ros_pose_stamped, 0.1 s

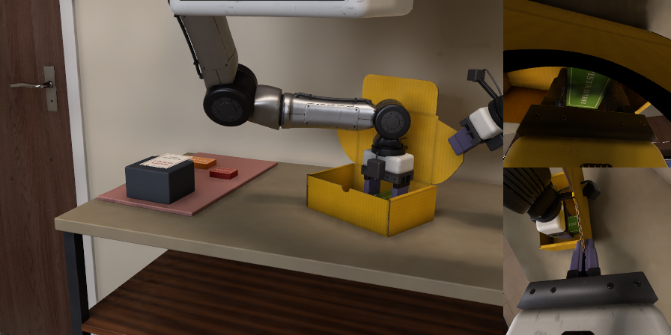R 428 -147 174, 21 73 -64, 95 -30 -2, 2. L 387 -17 45, 0 1 -100, -30 -96 0, 57. Base. Camera -752 -427 451, 80 53 -27, 55 -84 0
right_pose: {position: {x: 0.4282, y: -0.1472, z: 0.1739}, orientation: {x: -0.733, y: -0.534, z: -0.334, w: 0.257}}
right_gripper: {position: 0.0020}
left_pose: {position: {x: 0.3871, y: -0.0171, z: 0.0446}, orientation: {x: -0.989, y: 0.150, z: 0.002, w: 0.002}}
left_gripper: {position: 0.0570}
base: {forward: 0.0000, left: 0.0000, turn_left: 0.000}

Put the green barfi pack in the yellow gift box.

right_pose: {position: {x: 0.4284, y: -0.1471, z: 0.1740}, orientation: {x: -0.733, y: -0.535, z: -0.334, w: 0.257}}
right_gripper: {position: 0.0004}
left_pose: {position: {x: 0.3874, y: -0.0164, z: 0.0201}, orientation: {x: -0.989, y: 0.151, z: 0.001, w: 0.001}}
left_gripper: {position: 0.0542}
base: {forward: 0.0000, left: -0.0002, turn_left: 0.000}
